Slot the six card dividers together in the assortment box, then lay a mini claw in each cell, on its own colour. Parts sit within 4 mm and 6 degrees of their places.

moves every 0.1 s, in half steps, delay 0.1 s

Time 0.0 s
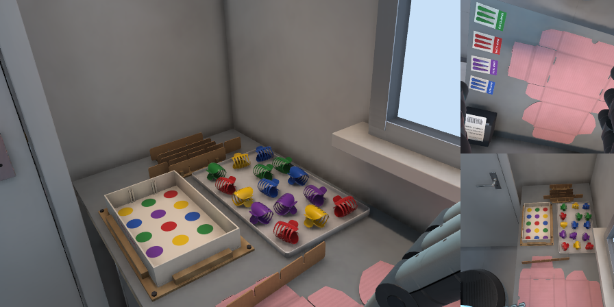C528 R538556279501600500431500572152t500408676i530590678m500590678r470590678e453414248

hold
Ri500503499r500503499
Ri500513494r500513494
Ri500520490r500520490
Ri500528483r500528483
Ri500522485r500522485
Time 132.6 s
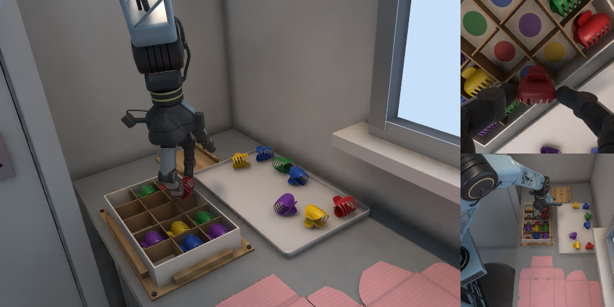C528 R467608431502600507516493599044t500464676i530621661m500532678r470618663e470457345

R468502463499400503500e552514460
R473504469500418500500e542514472
R483506479500446500500e532514484
R490506489498472501500e519510493
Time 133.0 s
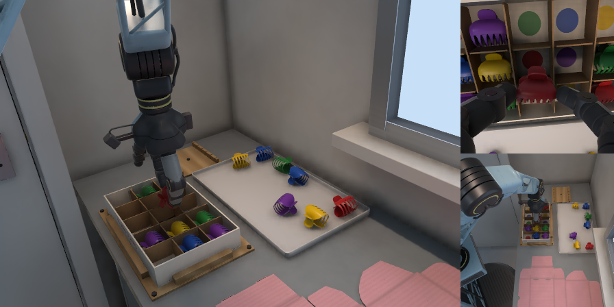C528 R461609424498600506454493588044t500464676i530621661m500532678r470618663e479460337

Re508506498
hold
hold
hold
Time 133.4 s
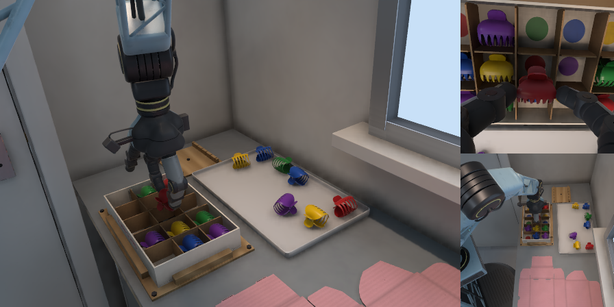C528 R460609423497600505447494584044t500464676i530621661m500532678r470618663e481461337

R500506500501500502500
R499514498
R499530498
R499540498
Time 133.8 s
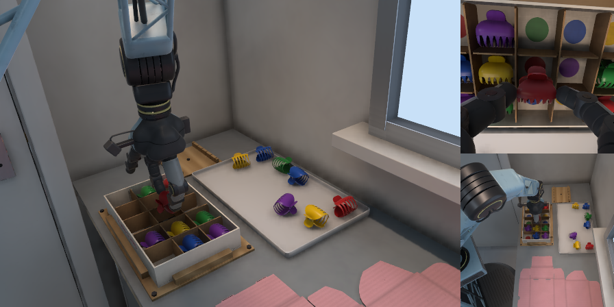C528 R460611423496600506447493584044t500464676i530621661m500532678r470618663e482462337

R500530500
hold
R500500500
hold
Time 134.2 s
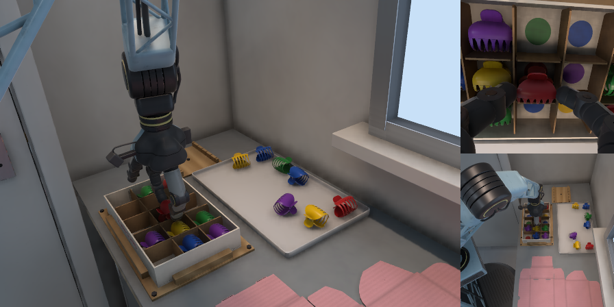C528 R460616423496600506447493584044t500464676i530621661m500532678r470618663e483464341

Rr500503498
R500498500t500501500m500499500r500501499
Rt500499500m500501500r500499500
R500498500r500499501
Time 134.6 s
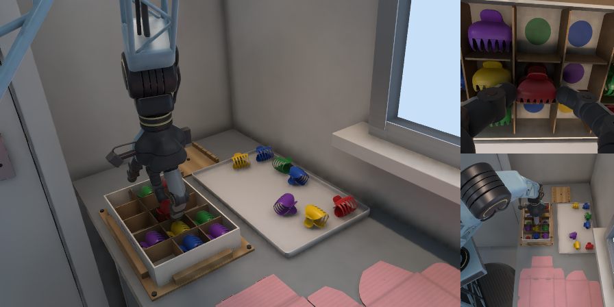C528 R460616423496600506447493584044t500464676i530621661m500532678r470619662e483464341

Rt500498500m500501500r500498502
Rt500498500m500502500r500497503
R500498500t500496500i500501500m500504500r500501500
R502488499t500493500i500502498m500508500r500505496
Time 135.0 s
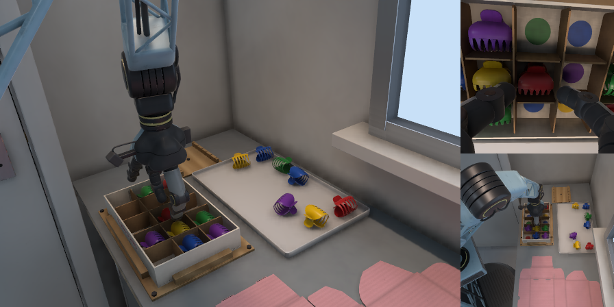C528 R460616423496600506447493584047t500463676i530621661m500533678r470617664e483464341

R509480500500494500500t500490500i500503497m500510500r500506494
R536478504500470500500i500503497m500509500r500505495
R564484510501444502500r500504496
R582492512499428503500r500503497e588556462
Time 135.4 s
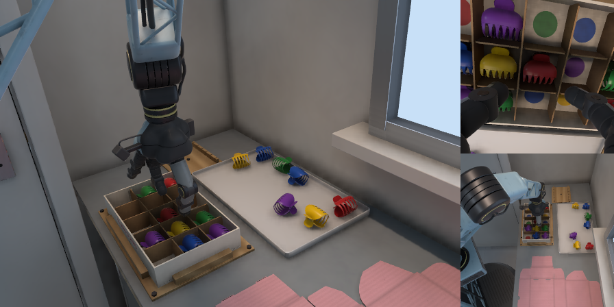C528 R464612423496600505436493576066t500454676i530620661m500544678r470619662e485464337

R587496512500424500500i500505496r500503497e590566466
R587500512500422500500
R589502511500422500500r500503497
R587502512500424500500i500501499
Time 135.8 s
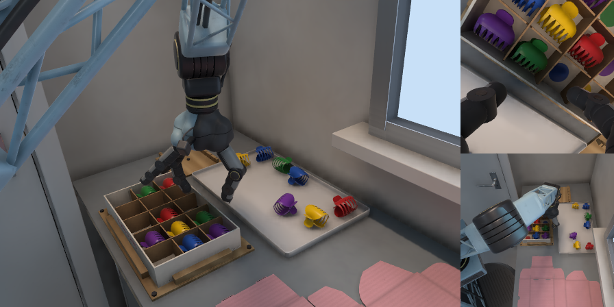C528 R483611426493600502405493531069t500453676i530624657m500545678r470617664e503477330

R585500513502424499500
R582500512502424499500e551562485
R584502511501426497500r500506495e546562488
R582502512501426497500
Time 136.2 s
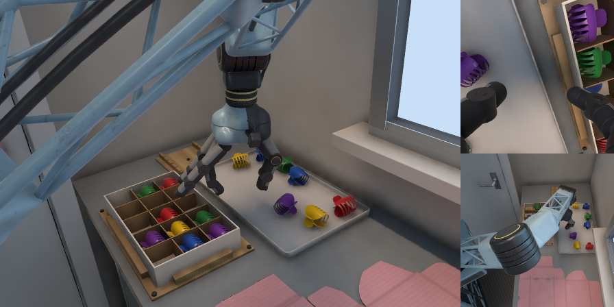C528 R500611428493600498403492476069t500453676i530625657m500545678r470615665e515490326

R582504512501426497500
R581504510500426500500r500505496
R567508509500440500500r500505496e525548501
R548510507501456497500r500505496e519536502
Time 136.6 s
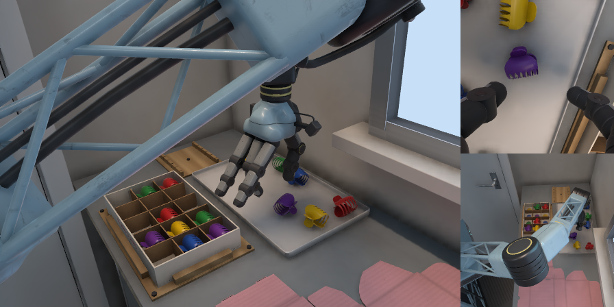C528 R518612430494600495428492431069t500453676i530625657m500545678r470619662e523502325

R525508505501476497500r500504496e508518503
Rr500503497
hold
hold
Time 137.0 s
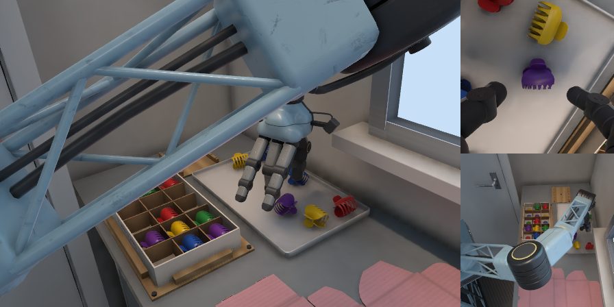C528 R523614431496600495440493421069t500453676i530625657m500545678r470624658e525508325

R496528497500496500500t500501500m500499500
R496552496500494500500t500504500m500496500
R496550496500496500500t500505500m500495500
R498526496t500505500m500495500
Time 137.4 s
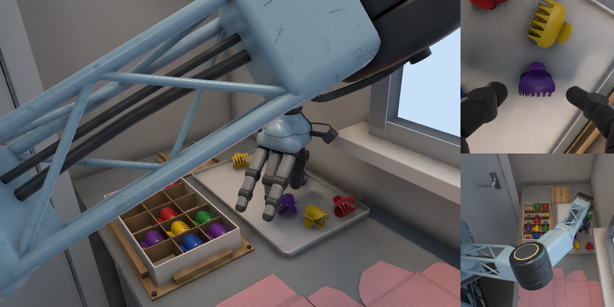C528 R522620430496600494442493419066t500454676i530625657m500543678r470624657e526510326

R499508498t500505500m500495500
Rt500505500m500495500
Rt500505500m500495500
Rt500505500m500495500
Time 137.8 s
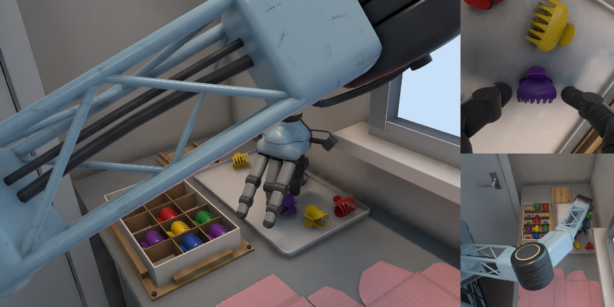C528 R522622430496600494442493419054t500460676i530625657m500537678r470624657e527511326

Rt500505500m500495500
Rt500505500m500495500
Rt500505500m500495500
Rt500505500m500495500
